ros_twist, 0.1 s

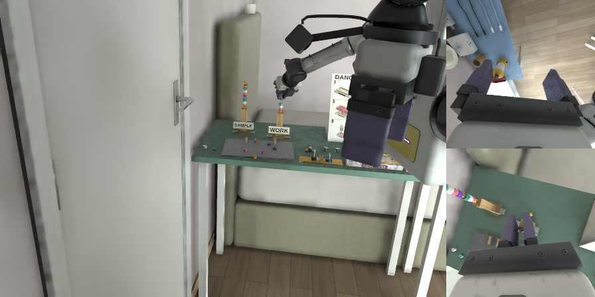R 156 -835 191, 14 -69 -71, -98 -19 0, 13. L 342 432 451, 6 0 -100, -63 -77 -4, 94. Camera 544 833 598, -8 -93 -36, -100 8 2

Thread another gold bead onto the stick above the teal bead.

right_twist: {linear: {x: 0.001, y: 0.000, z: -0.031}, angular: {x: 0.00, y: 0.00, z: 0.00}}
right_gripper: {position: 0.034}
left_twist: {linear: {x: 0.000, y: 0.000, z: 0.000}, angular: {x: 0.00, y: 0.00, z: 0.00}}
left_gripper: {position: 0.094}
